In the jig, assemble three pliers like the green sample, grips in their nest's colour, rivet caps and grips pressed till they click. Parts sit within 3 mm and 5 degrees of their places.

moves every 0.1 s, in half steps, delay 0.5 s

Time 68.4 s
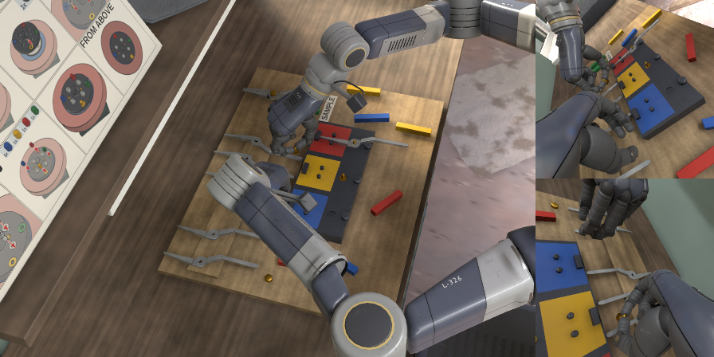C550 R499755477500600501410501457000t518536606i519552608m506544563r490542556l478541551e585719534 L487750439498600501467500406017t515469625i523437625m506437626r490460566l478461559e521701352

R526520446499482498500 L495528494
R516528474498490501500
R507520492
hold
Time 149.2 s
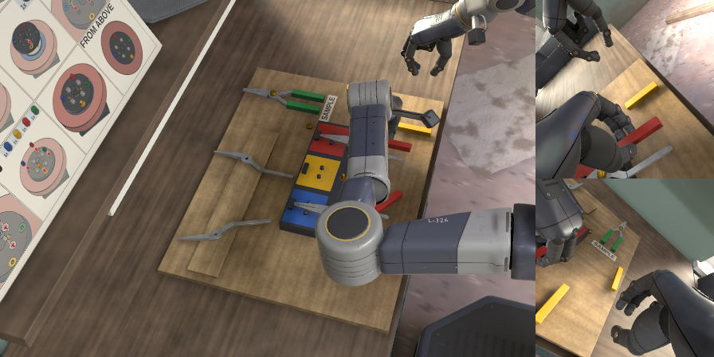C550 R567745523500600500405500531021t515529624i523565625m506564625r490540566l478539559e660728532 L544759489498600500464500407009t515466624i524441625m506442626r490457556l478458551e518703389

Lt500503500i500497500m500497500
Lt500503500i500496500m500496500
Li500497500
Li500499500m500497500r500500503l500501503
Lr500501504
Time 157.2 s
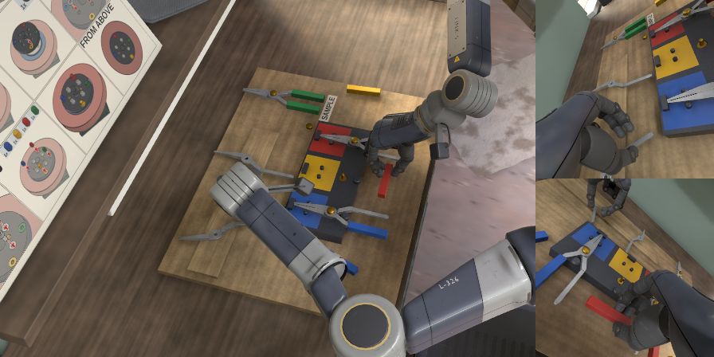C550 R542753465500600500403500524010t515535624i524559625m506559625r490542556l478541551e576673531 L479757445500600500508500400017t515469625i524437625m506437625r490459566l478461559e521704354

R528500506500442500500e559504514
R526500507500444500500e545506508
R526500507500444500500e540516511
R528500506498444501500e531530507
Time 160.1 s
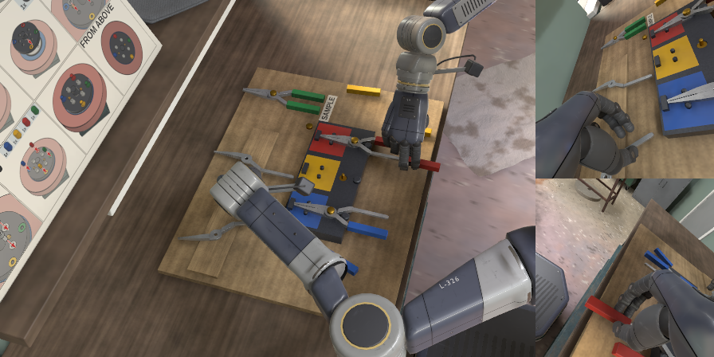C550 R555758475505600498469500405010t515535624i524559625m506559625r490542556l478541551e615693551 L479757445500600500508500400017t515469625i524437625m506437625r490459566l478461559e521704354

Rt500513496i498493498m500494498r500501500
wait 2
R492500502
R480500506
R469498510
R459498512
R455500513e464504492
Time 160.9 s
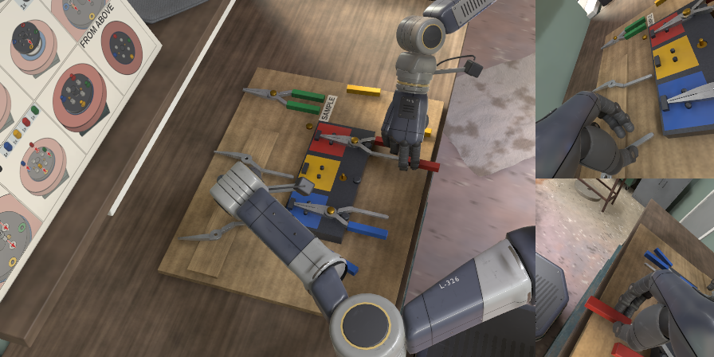C550 R555758475505600498469500405010t515535624i523559625m506559625r490543556l478541551e615693551 L479757445500600500508500400017t515469625i524437625m506437625r490459566l478461559e521704354

R459500512
R467498511
R479498507
R490500503
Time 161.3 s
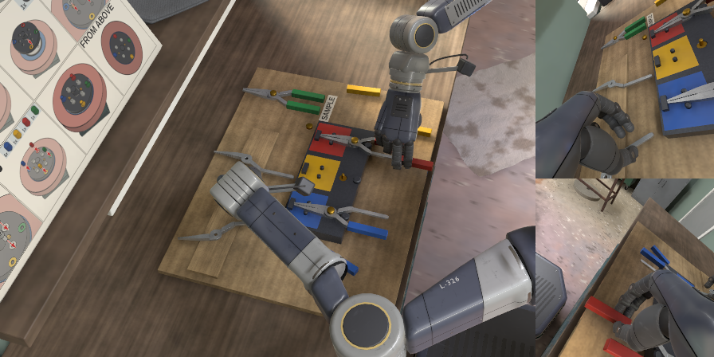C550 R551758476506600498469500405010t514535624i523559625m506559625r490543556l478541551e612694551 L479757445500600500508500400017t515469625i524437625m506437625r490459566l478461559e521704354

hold
hold
hold
Rt500508498i500496499m500497499
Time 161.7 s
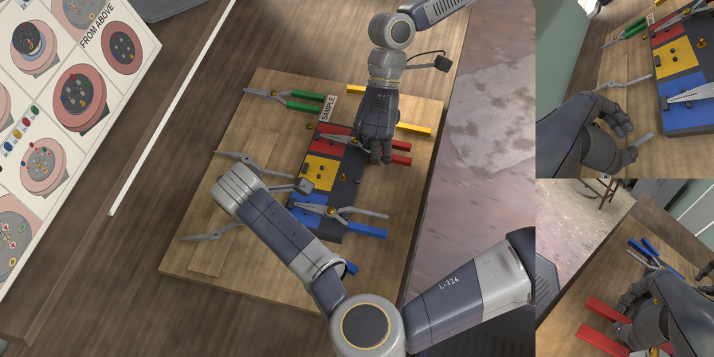C550 R542758479506600498469500405010t514535624i523559625m506559625r490543556l478541551e606695550 L479757445500600500508500400017t515469625i524437625m506437625r490459566l478461559e521704354

Rt500501500i500499500m500499500
Rt500499500i500501500m500501500
Rt500498500i499503500m500503500
Rt500497500i500504500m500504500
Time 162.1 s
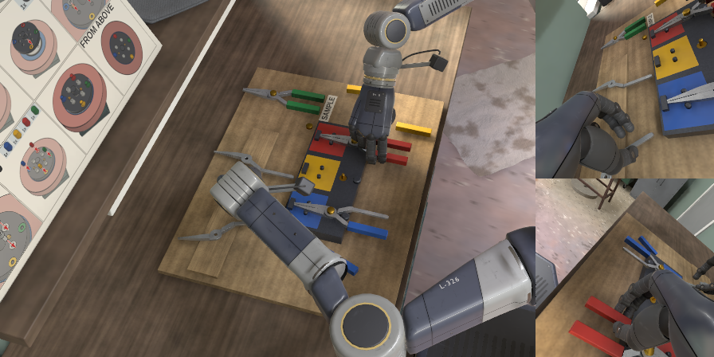C550 R540758480505600498469500405010t514535624i523559625m506559625r490543556l478541551e605695549 L479757445500600500508500400017t515469625i524437625m506437625r490459566l478461559e521704354

Rt500497500
Rm500502500r500499502l500499501
Rr500500504l501497503
Rr500499504l500498505
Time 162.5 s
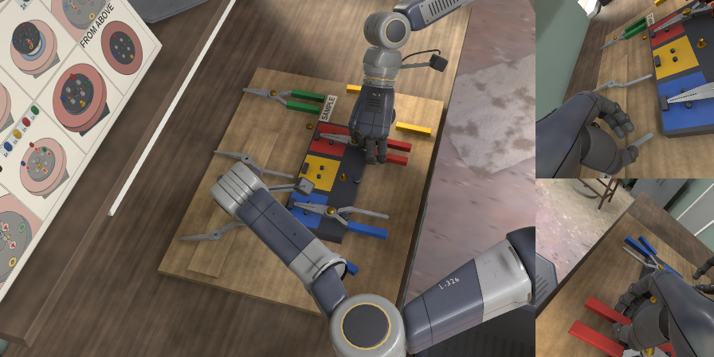C550 R540758480505600498469500405012t515533625i523560626m506560626r490543556l478541551e605695549 L479757445500600500508500400017t515469625i524437625m506437625r490459566l478461559e521704354

Rr500498506l500499503
Rr500498505l500500502
Rr500499504l501500502
hold
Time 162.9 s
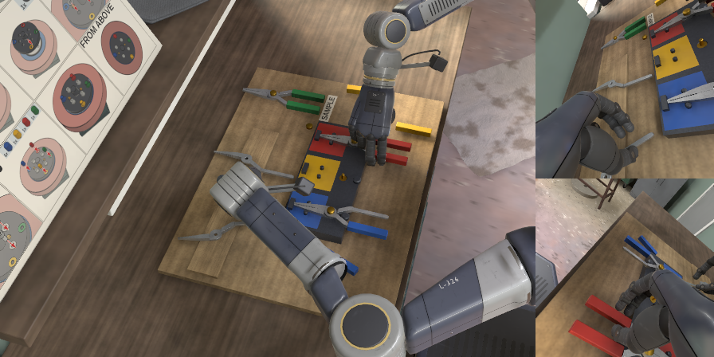C550 R540758480505600498469500405019t514530625i523564626m506564625r490542557l478541552e605695549 L479757445500600500508500400017t515469625i524437625m506437625r490459566l478461559e521704354

Rr500500502
Rl500500502
R502494499 L502502499
R502484499 L499510498
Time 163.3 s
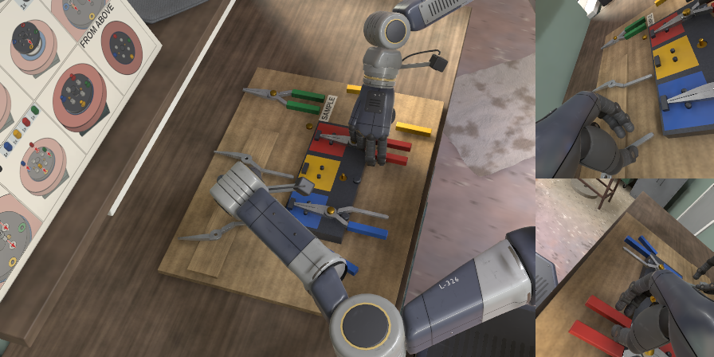C550 R540758480505600498469500405019t514530625i523564626m506564625r490540564l478539556e605695549 L479757445500600500508500400017t515469625i524437625m506437625r490459566l478461559e521704354

R501476497l500500501 L499518498
R501472497e498478501 L499522498
R502474499e495482498 L502520499
L502514499
L502508499
hold
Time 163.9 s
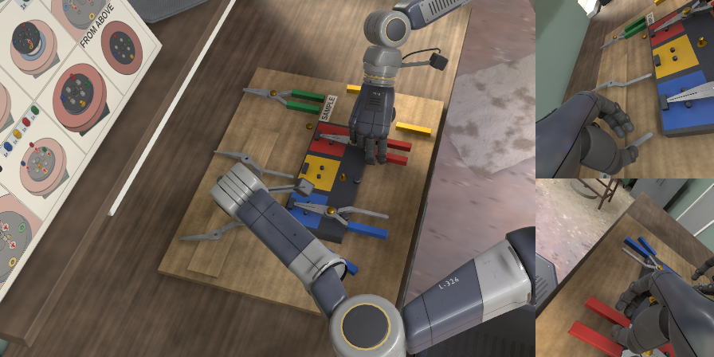C550 R540757480505600498469500405019t514530625i523564626m506564625r490540566l479539559e606695549 L479758445500600500508500400017t515469625i524437625m506437625r490459566l478461559e521705354

hold
hold
hold
hold
